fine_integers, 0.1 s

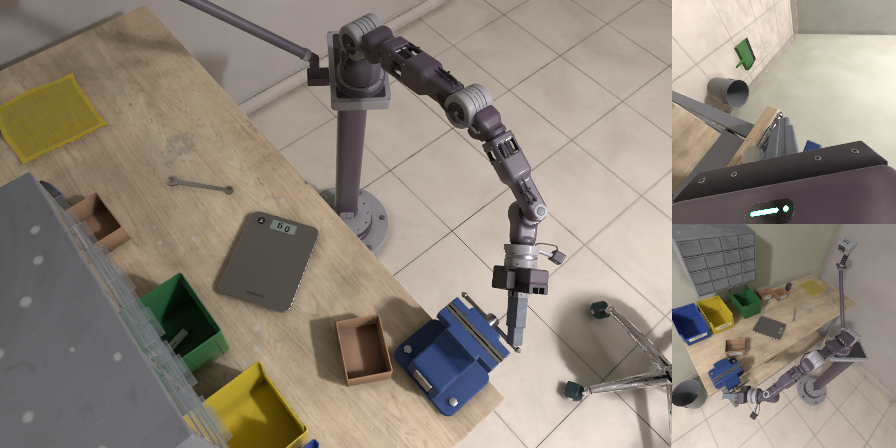R 786 266 65, 88 -13 -45, 47 34 82, 0. Camera 1073 -124 1092, -48 4 -87, 5 100 2
78604,26581,6521,12735,16645,6270,0

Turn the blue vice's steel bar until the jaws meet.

78198,26980,6348,12727,16718,6300,0
